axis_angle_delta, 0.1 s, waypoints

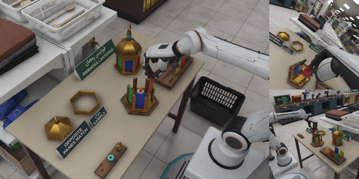R 504 1 240, 5 1 -100, 100 -1 5, 0, tips 21 57 176, 34 77 178, 9 77 177, -15 61 79, -31 60 72. Base. Camera 155 743 1059, 34 -57 -75, -83 -56 5

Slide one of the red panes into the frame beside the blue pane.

position: 0.0 0.0 -0.4; rotation: 0.52 0.34 0.79 0.3; gripper: 0.0; thumb: 0.1 0.8 -0.3; index: -0.1 -0.4 -0.1; middle: -0.1 -0.4 -0.1; ring: 0.0 0.1 0.0; little: 0.1 -0.1 0.1
base: 0.0 0.0 0.0
